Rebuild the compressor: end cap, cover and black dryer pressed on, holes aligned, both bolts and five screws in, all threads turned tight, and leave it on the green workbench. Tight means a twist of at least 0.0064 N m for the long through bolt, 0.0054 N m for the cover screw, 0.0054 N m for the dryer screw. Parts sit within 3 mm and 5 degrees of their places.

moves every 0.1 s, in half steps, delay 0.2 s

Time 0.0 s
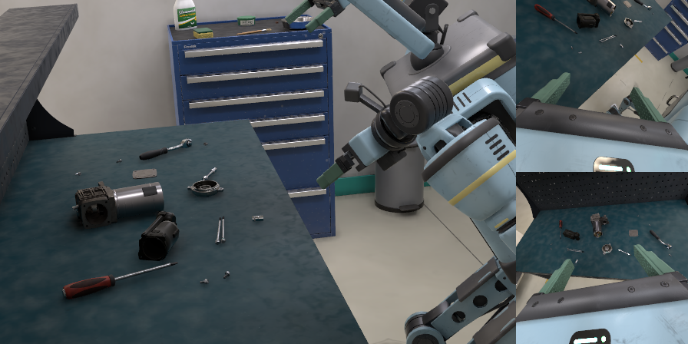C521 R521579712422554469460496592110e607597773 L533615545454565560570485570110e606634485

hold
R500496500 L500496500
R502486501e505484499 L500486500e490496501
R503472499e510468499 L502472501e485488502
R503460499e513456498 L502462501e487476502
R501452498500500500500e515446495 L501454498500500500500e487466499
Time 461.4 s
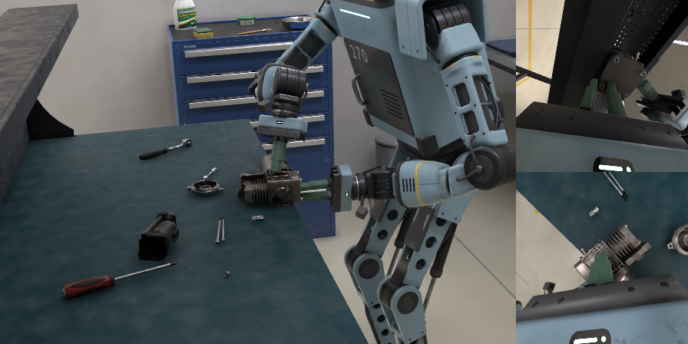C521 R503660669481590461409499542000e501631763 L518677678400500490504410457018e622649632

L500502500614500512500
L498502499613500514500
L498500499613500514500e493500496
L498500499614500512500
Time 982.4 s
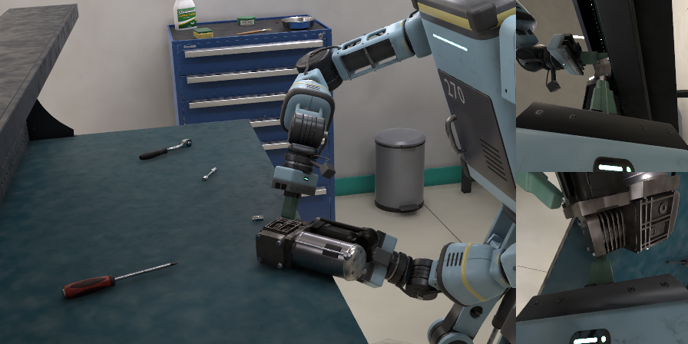C521 R507672613475591466448458426000e533608706 L532677608410457508460573444000e630661559

L502504497
L509492508
R500500500 L511482516
L504484512
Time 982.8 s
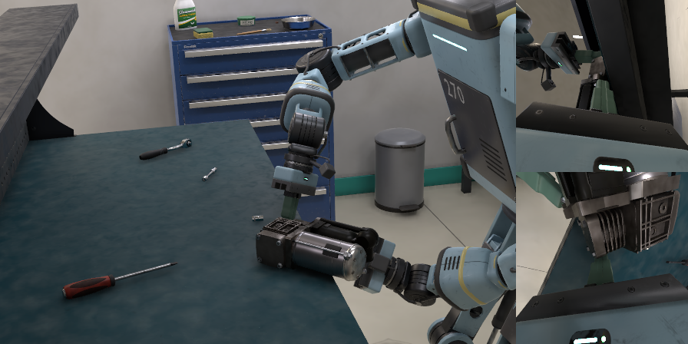C521 R507672613475591466448458426000e533608706 L531679606410457508460573444000e629661558

R501500498 L498492503
L493502496
L492510490
L489514487
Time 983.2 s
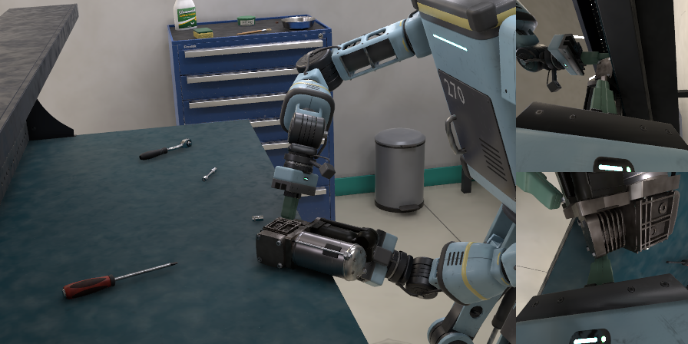C521 R507672613475591466448458426000e533608706 L532676609410457508461573444000e631661559

L490512489
L495508492
L502504497
L509492505
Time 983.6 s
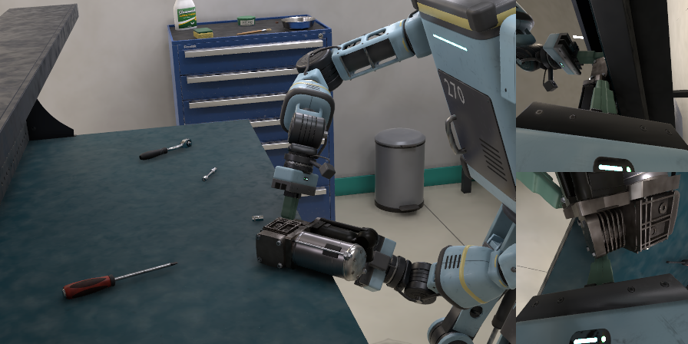C521 R507672613475591466448458426000e533608706 L531679607410457508460573444000e629662559

L512482514
L504484512
L497494505
L493502496
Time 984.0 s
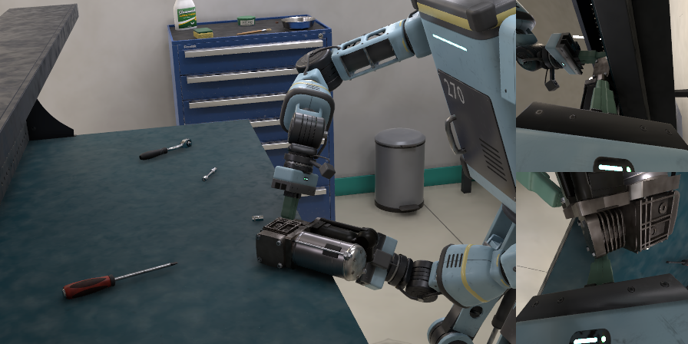C521 R507672613475591466448458426000e533608706 L532677608410457508460573444000e631661559

L491510492
L488514488
L488512488
L493506491
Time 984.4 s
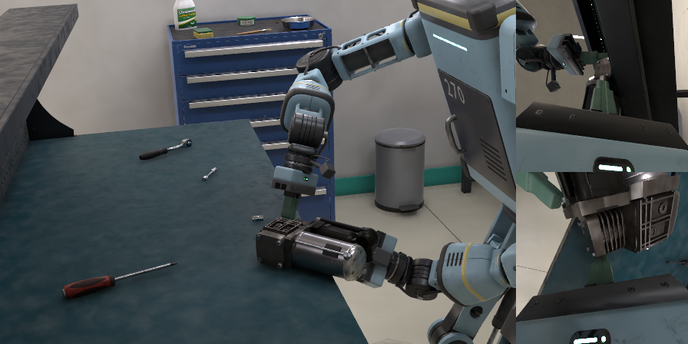C521 R507672613475591466448458426000e533608706 L532678608410457508460573444000e629661559

R500500500 L494504494
hold
hold
R501500498 L499502497501498498500
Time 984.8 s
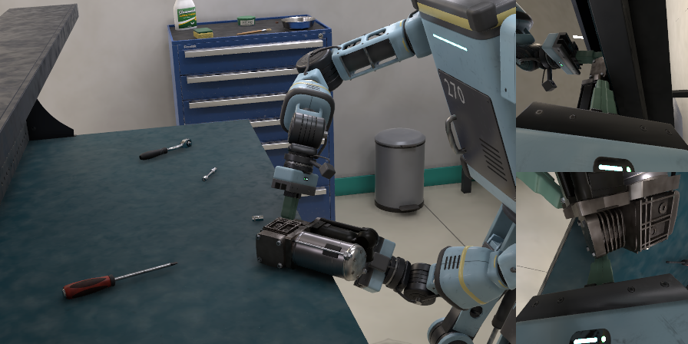C521 R507672613475591466448458426000e533608706 L531679607410457508460573444000e629662559

L504504498501498498515
L508498502
L512492507
hold
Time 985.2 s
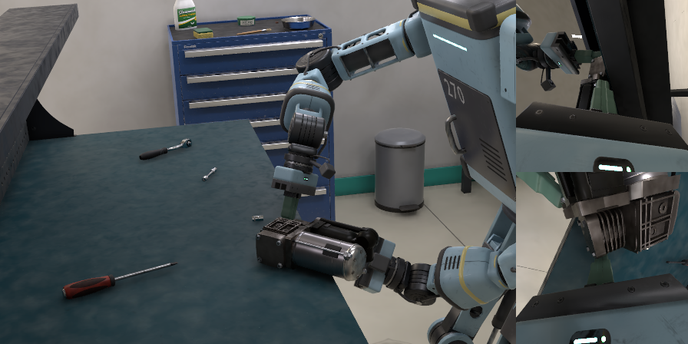C521 R507672613475591466448458426000e533608706 L531679606410458507461573444000e629661559

L503498502
hold
hold
hold
L499498502502500501485
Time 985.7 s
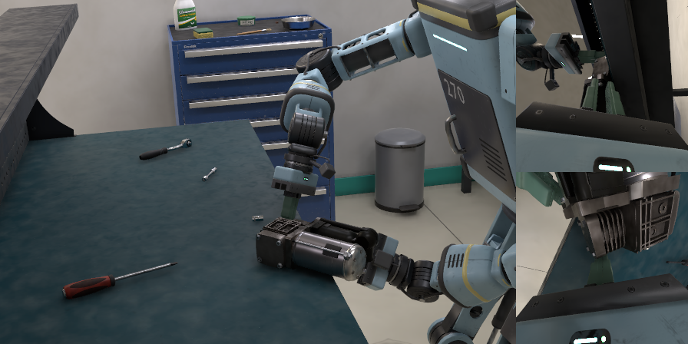C521 R507672613475591466448458426000e533608706 L533678607410458507461573444015e631661559

L496496502
L499490506
L502488508
L499492506
L495494501
